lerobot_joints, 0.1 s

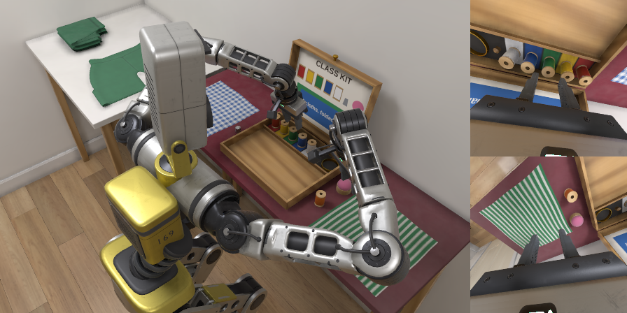R joints 137 65 -107 120 -72 100 -106, 363 -282 162, 19 -7 -98, 36 93 0, 40. L joints 120 17 -113 89 -77 71 -114, 509 40 80, 30 -1 -96, 4 100 0, 40. Torso joints 237. Base. Camera -286 -614 934, 45 55 -70, 75 -66 -3
{"right_j1.pos": 136.8, "right_j2.pos": 65.3, "right_j3.pos": -106.5, "right_j4.pos": 119.6, "right_j5.pos": -71.7, "right_j6.pos": 100.5, "right_j7.pos": -106.2, "right_grip.pos": 36, "left_j1.pos": 119.6, "left_j2.pos": 16.8, "left_j3.pos": -112.8, "left_j4.pos": 89.3, "left_j5.pos": -76.8, "left_j6.pos": 70.6, "left_j7.pos": -114.4, "left_grip.pos": 37, "t1.pos": 236.5, "forward.pos": 0.0, "left.pos": 0.0, "turn_left.pos": 0.0}

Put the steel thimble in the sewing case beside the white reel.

{"right_j1.pos": 136.8, "right_j2.pos": 65.2, "right_j3.pos": -106.5, "right_j4.pos": 119.6, "right_j5.pos": -71.7, "right_j6.pos": 100.5, "right_j7.pos": -106.2, "right_grip.pos": 36, "left_j1.pos": 123.2, "left_j2.pos": 18.8, "left_j3.pos": -113.6, "left_j4.pos": 91.2, "left_j5.pos": -73.4, "left_j6.pos": 73.1, "left_j7.pos": -109.0, "left_grip.pos": 37, "t1.pos": 236.0, "forward.pos": 0.0, "left.pos": 0.0, "turn_left.pos": 0.0}
